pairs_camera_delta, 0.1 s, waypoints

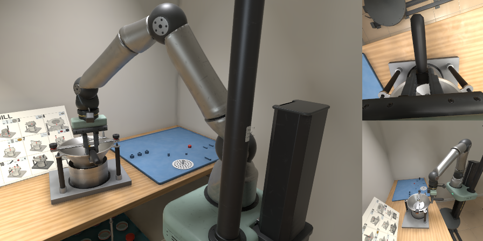R -318 105 874, -2 96 29, -88 12 -46, 21. Base. Camera 567, 2 -96 -29

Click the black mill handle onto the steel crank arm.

position x=+0 y=+6 z=+2 rotation rx=+0.0 ry=+0.1 rz=+0.0 grip=-21 | base forward=+0 left=+0 turn_left=+0.0
